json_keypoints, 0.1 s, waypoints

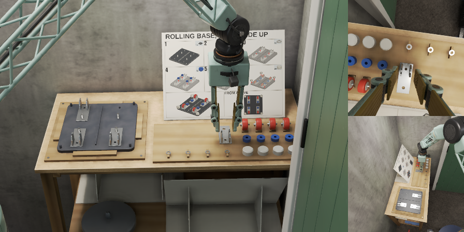R 533 -713 82, 0 0 -100, 0 100 0, 42. Base. Camera -916 -568 1145, 81 1 -58, 0 -100 -2
{"arm": {"points": [532.6, -713.4, 201.8, 532.9, -744.4, 81.8, 532.9, -682.4, 81.8]}, "base": [0.0, 0.0, 0.000]}

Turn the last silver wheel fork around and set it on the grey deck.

{"arm": {"points": [533.1, -713.5, 168.9, 533.4, -744.2, 48.8, 532.7, -682.3, 49.0]}, "base": [0.3, 0.0, 0.000]}
